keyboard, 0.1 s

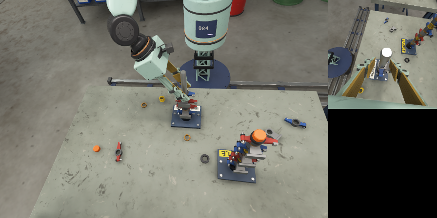R 0 600 460, 49 87 -7, -14 0 -99, 58. Camera 837, -12 84 53, 99 14 0

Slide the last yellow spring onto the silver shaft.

> a6 r6 w1
